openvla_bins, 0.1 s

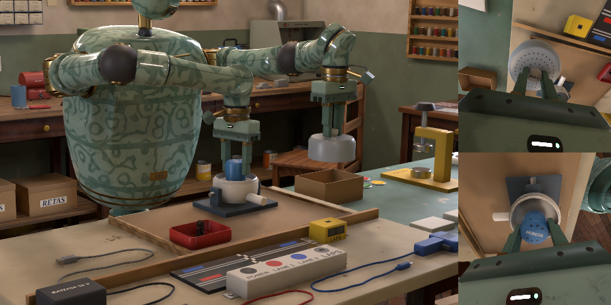R 17 38 1869, -1 98 20, -77 -13 62, 51. L 245 -51 1810, -1 98 20, -77 12 -63, 25. Base. Camera 533, 1 -98 -21

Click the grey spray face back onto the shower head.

128 128 128 128 126 128 94 128 128 128 128 128 128 1 128 128 128
